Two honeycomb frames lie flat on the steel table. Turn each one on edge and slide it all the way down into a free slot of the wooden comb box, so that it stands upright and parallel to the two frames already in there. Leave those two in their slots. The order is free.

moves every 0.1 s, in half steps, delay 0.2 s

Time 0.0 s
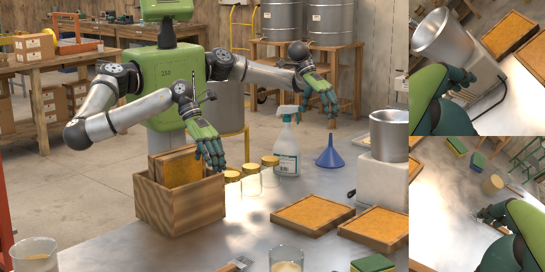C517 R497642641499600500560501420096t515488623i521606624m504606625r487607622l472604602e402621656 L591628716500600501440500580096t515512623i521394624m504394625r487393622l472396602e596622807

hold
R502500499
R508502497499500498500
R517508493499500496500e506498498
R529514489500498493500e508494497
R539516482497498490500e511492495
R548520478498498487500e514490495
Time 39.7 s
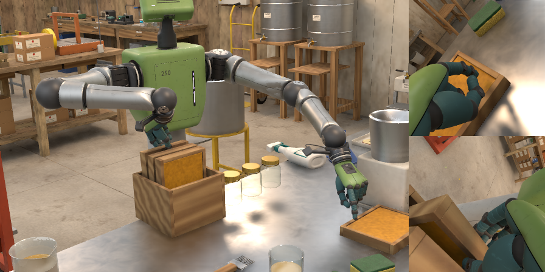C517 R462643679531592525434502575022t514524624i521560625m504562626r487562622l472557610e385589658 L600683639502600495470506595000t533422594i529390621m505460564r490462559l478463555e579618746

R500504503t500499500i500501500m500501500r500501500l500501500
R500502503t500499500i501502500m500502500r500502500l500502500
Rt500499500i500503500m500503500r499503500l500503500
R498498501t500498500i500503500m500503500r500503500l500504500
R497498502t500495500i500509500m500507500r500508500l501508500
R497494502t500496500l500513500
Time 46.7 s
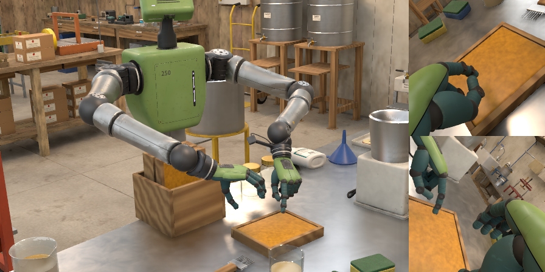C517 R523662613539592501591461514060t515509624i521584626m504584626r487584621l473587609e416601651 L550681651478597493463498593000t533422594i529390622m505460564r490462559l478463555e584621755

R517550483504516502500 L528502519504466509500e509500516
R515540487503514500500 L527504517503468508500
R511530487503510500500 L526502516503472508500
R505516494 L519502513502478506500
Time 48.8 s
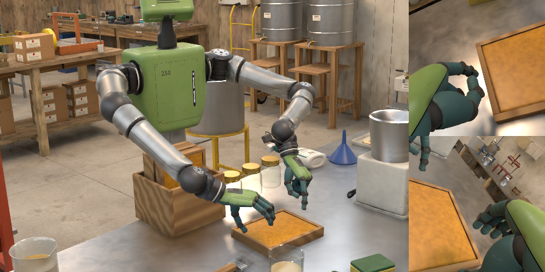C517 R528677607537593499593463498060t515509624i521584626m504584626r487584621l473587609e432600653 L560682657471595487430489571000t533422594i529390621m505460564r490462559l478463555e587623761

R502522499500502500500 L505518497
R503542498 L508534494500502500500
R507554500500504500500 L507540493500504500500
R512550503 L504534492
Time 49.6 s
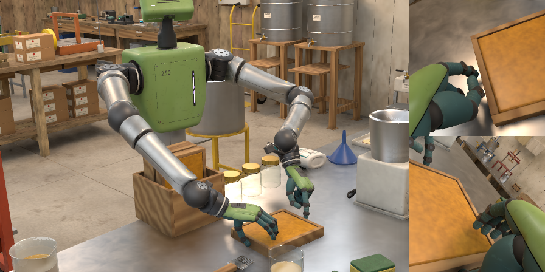C517 R530688608537593498593463496061t515508624i521584626m504584626r487584621l473587609e437609654 L561691656471595488432489572000t533422594i529390621m505460564r490462559l478463555e585627760

R524502520t506509501
R519502516t509512501
R514500512t511515501
R511498512t512517501
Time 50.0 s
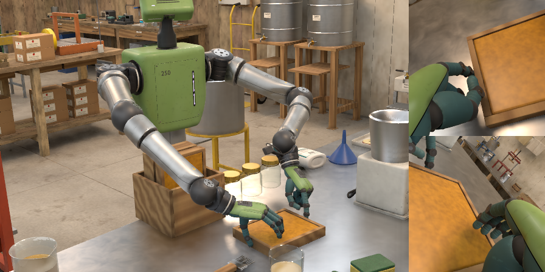C517 R534688610536593497593464496070t507499623i521584626m504584626r487584621l473587609e439609655 L560691655472595487431489571000t533422594i525389621m505460564r490462559l478463555e584627759

R508492511502498499500t513518501 Li506503501
R508486511500498500500t514519501
R510476510497496500500t514521500 L490498497i508505501
R510470510497494500500t514523500
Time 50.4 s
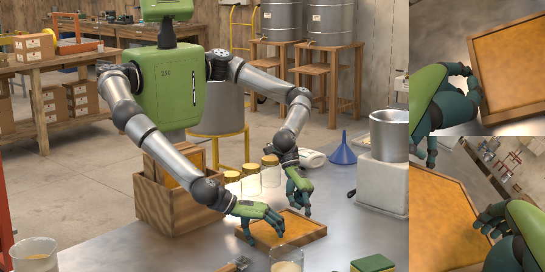C517 R535688611536593497593464497068t509501624i521584626m504584626r487584621l473587609e439608655 L561691655472595487430489571000t533422594i523387620m505460564r490462559l478463555e584627759

R510476510t513524499 Li509506502
Rt512524499 Li510505502
R510494510502500499500t511525498 L487498495i511506502
Rt511525498 Le501492494
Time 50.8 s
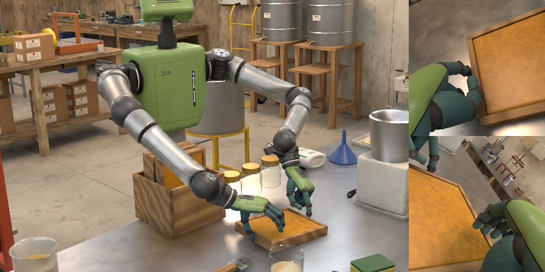C517 R535684611535594496594465500066t514503624i521584626m504584626r487584621l473587609e439605654 L561691655472595487429489570000t533422594i523387620m505460564r490462559l478463555e584627759

Rt511526498 Li512507503
Rt511526497 Li512508503
R514492512 L485498496i512509503
R516476516499496498500t511526497 L489498498i512509502
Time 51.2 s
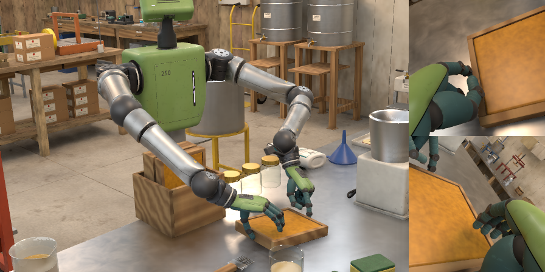C517 R534684611535594495594465501064t514506624i521584626m504584626r487584621l473587609e439604654 L562691655472595487429489570000t533422594i524387620m505460564r490462559l478463555e585626759

R520460520496492501500t511526497 L493500500i513509502
R523446525491490501500e496460498 L497500502i513509502
R526438530488488504500t512526497e497454500 L501502504i513509502
R532434534488486504500 L502502506
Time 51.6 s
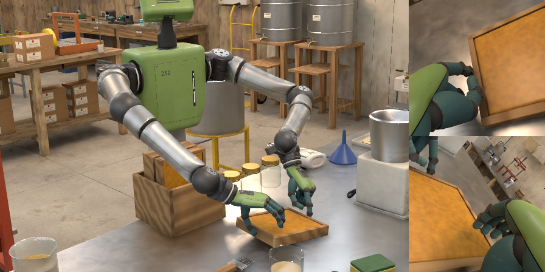C517 R535680611534594494594466504062t515508624i521584626m504584626r487584621l473587609e438601654 L563691656472595487429489569000t533422594i527390621m505460564r490462559l478463555e585626760

R538436539488486504500 L503502508
R543438543486484505500 L506502508i509505501
R548438550485482506500e528448515 L507504507i509504500
R550442553485482506500t509521497e530452518 L510502507i506503500
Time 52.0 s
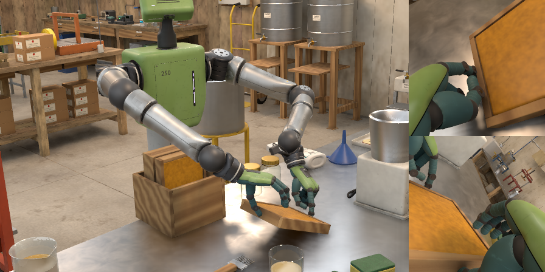C517 R539667615531594486594471516058t516511624i521584626m504584626r487584621l473587609e439590655 L566692658472595487429489570000t533422594i532394623m505460564r490462559l478463555e587626763

R553448553486484505500t508518497e535458522 L507494507i504503500
R557454555485484506500e538468522 L503482505i503501500
R558462557485484506500t507515498e537478520 L499474498i503500499
R558468557486484505500t506513498e540486521 Li503499499
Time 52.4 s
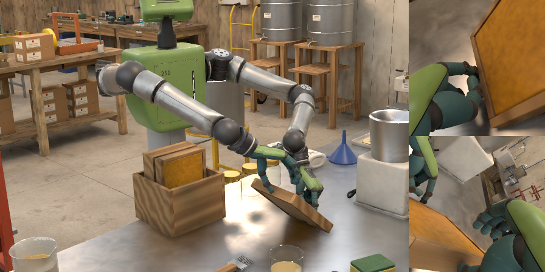C517 R548653623529593478593479531054t518515624i521584626m504584626r487584621l473587609e445578659 L570693661471595488430488570000t533422594i534396623m505460564r490462559l478463555e588626766

R557478555486484505500t506511498e540494521 L490492493i505498499
R556486554488484504500t505510499e540504518 L490500493i505497499
R554494552489486505500t505508499e539510517 L491506494i505496498
R551502547491486504500t506505500e538518515 L495508496i504496498
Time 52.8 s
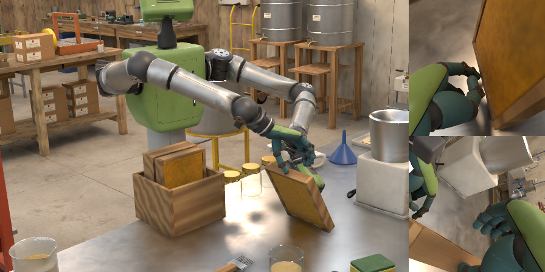C517 R560644633527591470589489544053t517517624i521584626m504584626r487584621l473587609e453573663 L570690661471595488430488570000t533422594i531395623m505460564r490462559l478463555e589625766

R546506543491488504500t506503500e534522513 L496508498
R538512537492490503500t506501500e530522511 L497506500i503498499
R532514531494492502500t506498501e525518511 L497506500i503498499
R522514521496494501500t506495501e520512510 Li502499500
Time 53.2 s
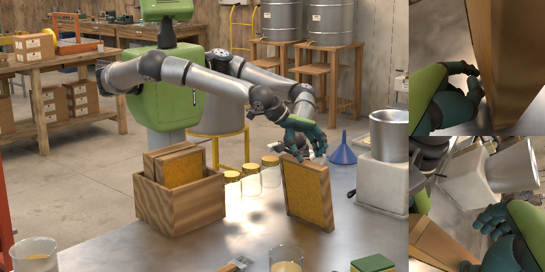C517 R570641642526589464585497553050t516520624i521584626m504584626r487584621l473587609e462574668 L570692661471595487431489571000t533422594i531390621m505460564r490462559l478463555e588625766

R515512514498496501500t507493501 L502502499i501500500
R507508507500496500500t507493501 L504500502i500501501
R501500502t507493501 L505498504
R497492500t507494501 L506496505i497501501
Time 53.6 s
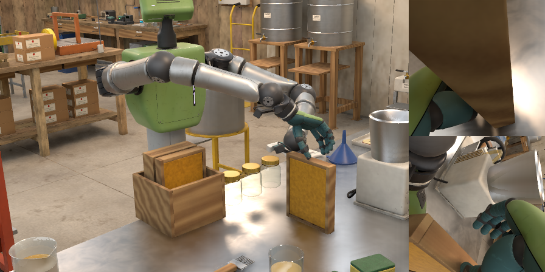C517 R576641647527588461582501557053t515517624i521584626m504584626r487584621l473587609e467576671 L570692661471595487431489572000t533422594i533389621m505460564r490462559l478463555e588626766

R498484501t505495500 L508494504i496501500
R498486501t500497500 L507496503
Rt495500500 Li498500500
Rt494501500
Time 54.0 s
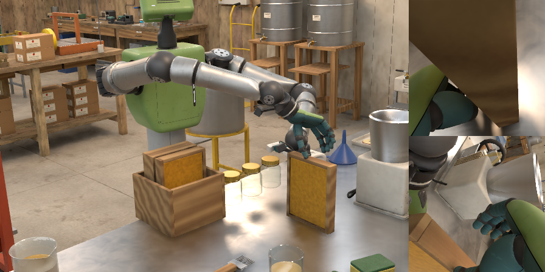C517 R576639647527588461581500558060t522509625i521584626m504584626r487584621l473587609e466575671 L571692662471595487432489572000t533422594i531390622m505460564r490462559l478463555e589625767

hold
hold
R491502487t499502500i500496500m500495500r500495500l500494500 L511494509
R483508476t499503500 L521486519
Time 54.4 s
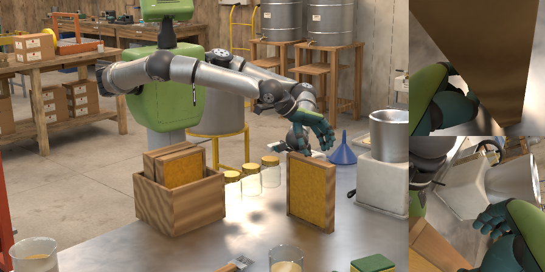C517 R576638647527588461581500558060t516509625i521584626m504584626r487584621l473587609e466575671 L571691662471595487432489572000t533422594i529390621m505460564r490462559l478463555e589625768

R484522482i500495500m500495500 L517472524
R493532493t500503500r500498500 L506460525
R499534498t500503500 L501460522
R502530499t500499500 L499468516e510478515
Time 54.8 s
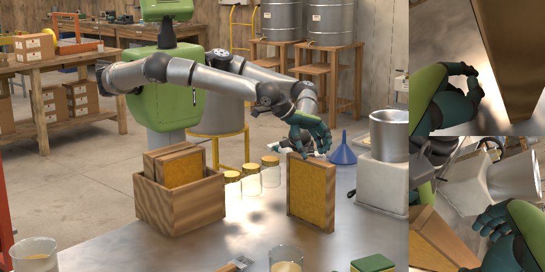C517 R573640644527588461581500558054t515511625i521580626m504579626r487580621l473581609e464576669 L574688666471595487432489572000t533422594i529390621m505460564r490462559l478463555e591623772

R500518500t500505499i500496499m500498499 L499484508
Rt500502500i500499500m500500499 L500494503
R500500500t500505500i500498500m500499500
Rt500499500i500502500m500501500
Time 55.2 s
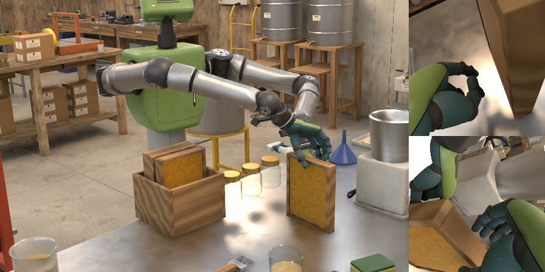C517 R573646644527588462581500558050t515513625i521578625m504578626r487579621l473581609e464580668 L574681669471595487432489572000t533422594i529390621m505460564r490462559l478463555e593619775

Rt500502500i500498500m500498500r500498500l500496500
Rt500505500i500495500m500495500r500495500l500494500
Ri500495500l500494500
Rt500505500i500495500m500495500r500495500l500494500
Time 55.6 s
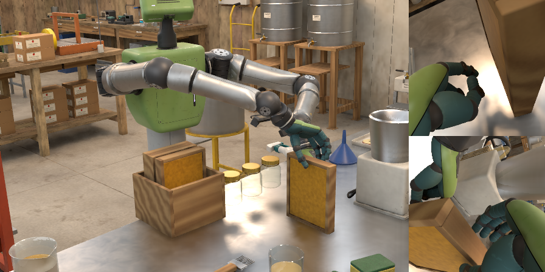C517 R573646644527588461581500558046t515516625i521577625m504577625r487579621l473580609e464580668 L574681669471595487432489572000t533422594i529390621m505460564r490462559l478463555e593619775

Rt500500499i500495500m500495500r500495500l500495500
Ri500495500m500495500r500495500l500495500
Rt500499500i500495500m500495500r500495500l500495500
Ri500495500m500495500r500495500l500495500
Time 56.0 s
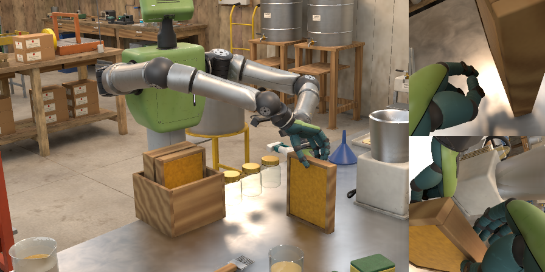C517 R573646644527588461581500558035t515521625i521570625m504571625r487572621l473572609e464580668 L574681669471595487432489572000t533422594i529390621m505460564r490462559l478463555e593619775

Ri500495500m500495500r500495500l500495500
Ri500495500m500495500r500495500l500496500
Ri500495500m500495500r500495500l500496500
Ri500495500m500495500r500495500l500496500
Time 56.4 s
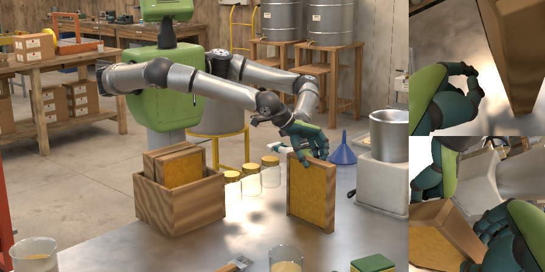C517 R573646644527588461581500558030t515519625i521564625m504564625r487566621l473566609e464580668 L574681669471595487432489572000t533422594i529390621m505460564r490462559l478463555e593619775

Ri500494500m500495500r500495500l500496500
Ri500494500m500501500r500495500l500496500
Rt500508499i500498499m500498499r500494500l500495500
Rt501521496i500494497m500496498r500498499l500495500
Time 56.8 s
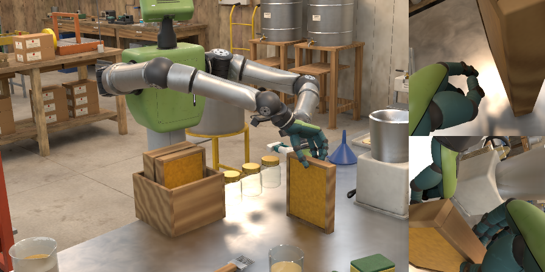C517 R573646644527588461581500558026t515518625i521558626m504560626r487560622l473561609e464580668 L574681669471595487432489572000t533422594i529390621m505460564r490462559l478463555e593619775

Rt502532492i499488495m500492497r501496499
Rt502535489i499485493m500491496r501494498
Rt502532490i499484493r501495498
Rt501533490i499482493m501489496r501493497l500499500
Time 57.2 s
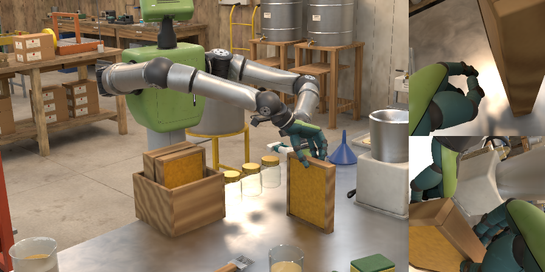C517 R573646644527588461581500558023t516521625i521557625m504559625r487559622l473555609e464580668 L574681669471595487432489572000t533422594i529390621m505460564r490462559l478463555e593619775

hold
Rr501495498
hold
R499498498 L501500502
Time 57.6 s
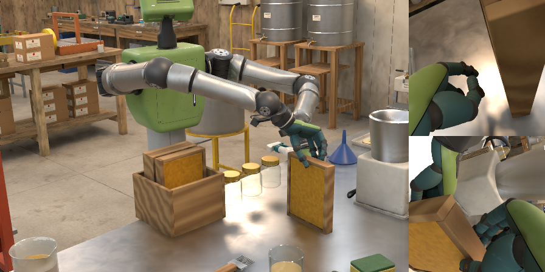C517 R573646644528588462581500558022t517521625i522557626m504559626r487558622l473554609e464580668 L574681669471595487432489572000t533422594i529390621m505460564r490462559l478463555e593619775

R497482500 L511486509
R493460500 L523470518
R485432503500498500500t498532489i497481492m500489495 L531456530500502497500
R476412507500492500500 L533448540501504494500
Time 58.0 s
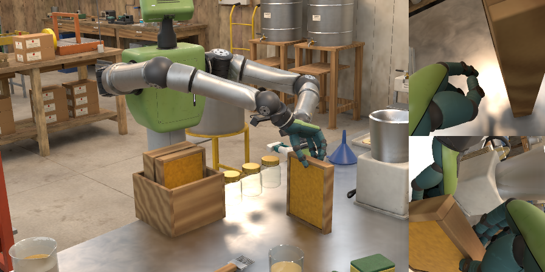C517 R573646644527588462581500558022t518522625i522558626m505559626r488558622l473554609e464579668 L575680670471595487432489572000t533422594i529390621m505460564r490462559l478463555e594619776

R464412511500484500500 L534444547503506490500
R453420516498476501500 L533440553505508489500
R448436520498470501500 L530438555505508489500
R448446520500466500500t496530490i501479491m501488494r500498499 L531438557503508488500
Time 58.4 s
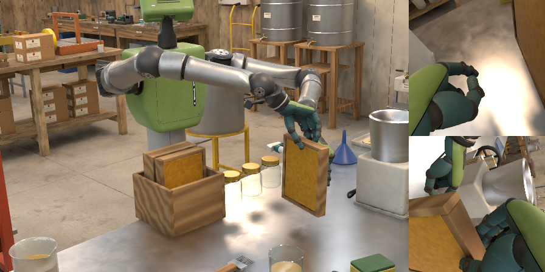C517 R568630645530588463578500563021t518523625i519559626m504559626r488556621l473554609e457570667 L583670678475596489433491574000t533422594i529390621m505460564r490462559l478463555e597613785

R448454520501464502500 L531440557503510488500e507464554
R450454519500464503500 L530444552505508489500e504466551
R449454522498464501500 L526452543504506492500
R449454522498464501500i496482492r500498499 L518464532503506493500
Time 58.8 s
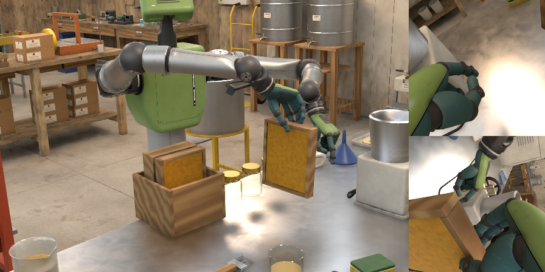C517 R557618650538588471560500580022t517522625i523558626m504560626r488556621l473554609e446567663 L590657690483598493437495578000t533422594i529390621m505460564r490462559l478463555e599606797

R448456520500466503500 L510480517
R450458519501466502500
R448458520500464500500
R448462517498464501500
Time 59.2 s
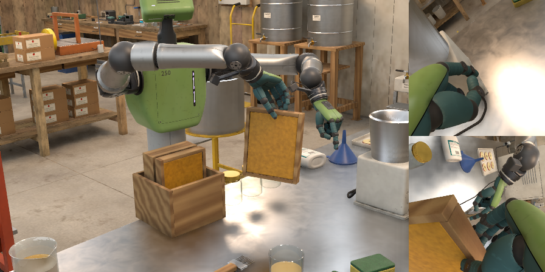C517 R547609654544588480538502593022t516522625i522558626m504560627r487557621l473554609e439566661 L594649697488599495440497580000t533422594i529390621m505460564r490462559l478463555e599602804

R446464514498464501500
R444472511500466503500
R441480507500466503500
R440484506498464501500
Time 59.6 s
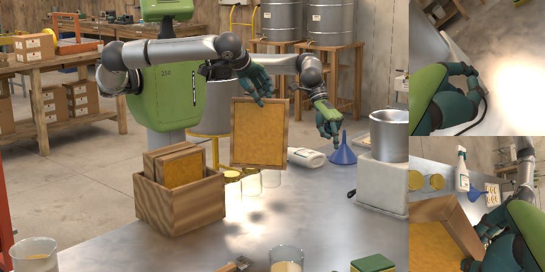C517 R536601658548587492512502599022t516522625i522558626m504560626r487557621l473554609e434565660 L594649697488599495440496580000t533422594i529390621m505460564r490462559l478463555e599602804

R441490503498464501500m500487493r501499500
R438492503500466503500
R438494503500466503500
R437494501498464501500e479498498
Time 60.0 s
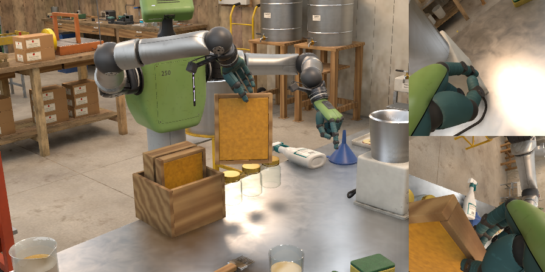C517 R523598660548587504486503599022t516522625i522558626m504560626r487557621l473554609e429566658 L594649697488599495440496580000t533422594i529390621m505460564r490462559l478463555e599602804

R436496496498466501500e477498499
R431496493498468501500e473502497
R426498486498470501500e469506495
R424500480498470501500e466506497
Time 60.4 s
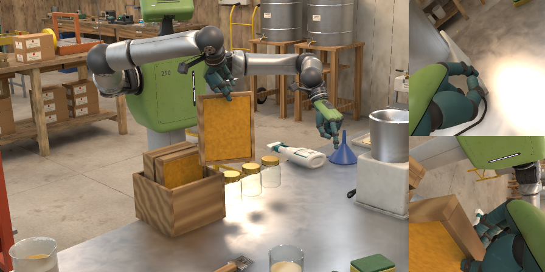C517 R509598660545588516461503592022t516522625i521558626m503560626r488557621l473554609e424567658 L594649697488599495440496580000t533422594i529390621m505460564r490462559l478463555e599602804

R427502476498474501500e466506497
R429504472498480501500t497531490i498481492m502486493r500500501e464504498
R441502476498484501500e470486507
R457500481498488501500e479464515
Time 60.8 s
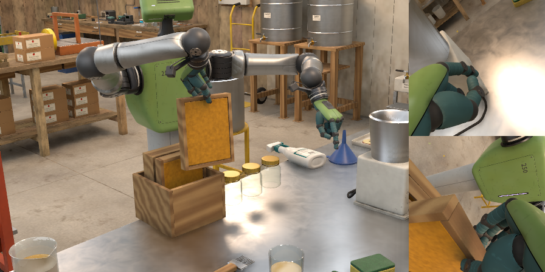C517 R493598657541588525442504581022t516522625i521558626m503560626r488557621l473554609e416568657 L594649697488599495440496580000t533422594i529390621m505460564r490462559l478463555e599602804

R476498490r500499500e490466514
R490496497498498501500
hold
hold
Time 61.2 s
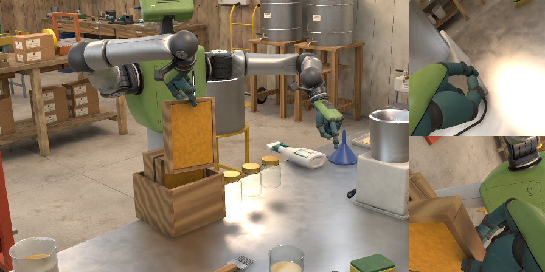C517 R483599653538588528435504576022t515522624i519558626m506560626r487557621l473554609e411564659 L594649697488599495440496580000t533422594i529390621m505460564r490462559l478463555e599602804

hold
R495504503502500499500
R490512507505500497500
R485516510507498495500
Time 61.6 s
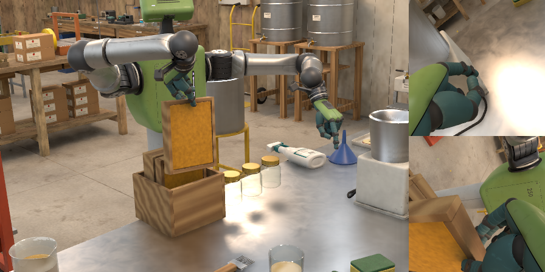C517 R483599653538588528435504576022t515522625i519558626m506560626r487557621l473554609e411564659 L594649697488599495440496580000t533422594i529390621m505460564r490462559l478463555e599602804

R485514510507498493500
R487512509505500494500
R489510505505500497500
R493506505503500498500
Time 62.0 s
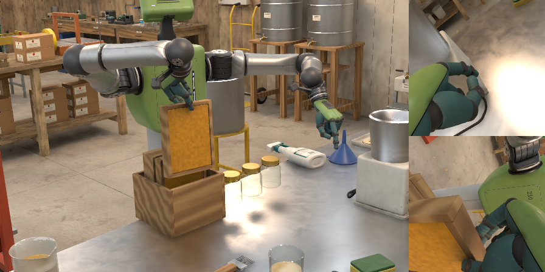C517 R481603655541585533434502575022t515522624i519558626m506560626r487557621l473554609e407567658 L594649697488599495440496580000t533422594i529390621m505460564r490462559l478463555e599602804

hold
hold
hold
hold
